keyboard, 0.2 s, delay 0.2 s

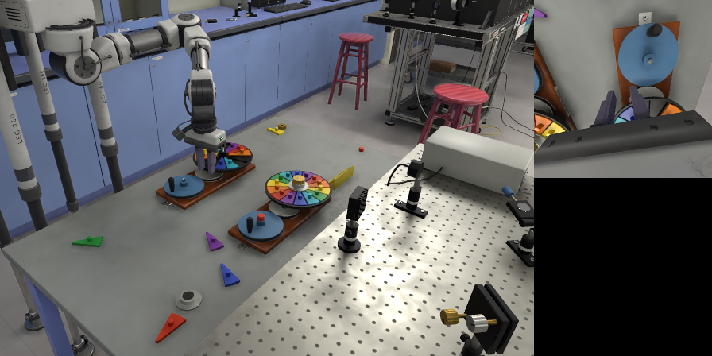R -160 600 1042, 0 100 1, -86 -1 51, 26. Base. Camera 693, 1 52 85, 100 -2 0

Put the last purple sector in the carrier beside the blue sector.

> d9 f8 s49 e6
